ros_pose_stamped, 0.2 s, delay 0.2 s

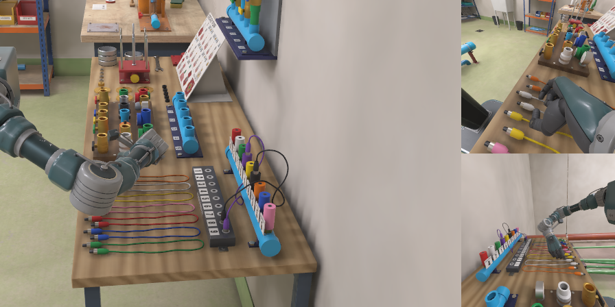R 351 28 33, -50 -2 -87, 0 100 -2, 12, tips 17 28 106, 17 66 108, 7 44 74, -10 40 66, -21 39 59. Base. Camera 369 -1564 915, 18 88 -44, 98 -18 5
pose: {position: {x: 0.3510, y: 0.0285, z: 0.0326}, orientation: {x: -0.002, y: -0.966, z: 0.008, w: 0.258}}
gripper: {position: 0.0119}
thumb: {thumb_x: 0.0175, thumb_y: 0.0283, thumb_z: 0.1064}
index: {index_x: 0.0172, index_y: 0.0665, index_z: 0.1080}
middle: {middle_x: 0.0067, middle_y: 0.0439, middle_z: 0.0738}
ring: {ring_x: -0.0097, ring_y: 0.0399, ring_z: 0.0660}
little: {little_x: -0.0212, little_y: 0.0389, little_z: 0.0594}
base: {forward: 0.0000, left: 0.0000, turn_left: 0.000}

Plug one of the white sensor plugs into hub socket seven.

pose: {position: {x: 0.3491, y: 0.0291, z: 0.0325}, orientation: {x: -0.002, y: -0.965, z: 0.006, w: 0.262}}
thumb: {thumb_x: 0.0175, thumb_y: 0.0282, thumb_z: 0.1064}
index: {index_x: 0.0168, index_y: 0.0670, index_z: 0.1081}
middle: {middle_x: 0.0066, middle_y: 0.0439, middle_z: 0.0740}
ring: {ring_x: -0.0098, ring_y: 0.0404, ring_z: 0.0655}
little: {little_x: -0.0216, little_y: 0.0387, little_z: 0.0589}
